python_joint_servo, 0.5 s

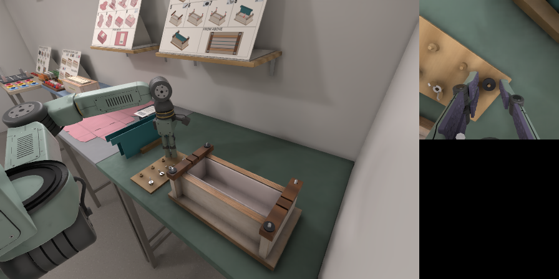R joints -81 101 82 112 77 94 22, 638 177 33, 0 0 -100, 81 58 0, 33. Torso joints 618. Base. Camera 252 -349 478, 64 55 -54, 62 -78 -5
arm.servo_j([-1.409, 1.756, 1.423, 1.959, 1.342, 1.635, 0.377])
arm.gripper.move(0.033)
torso.move(0.618)
base.move(0.000, 0.000, 0.000)

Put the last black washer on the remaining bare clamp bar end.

arm.gripper.move(0.000)
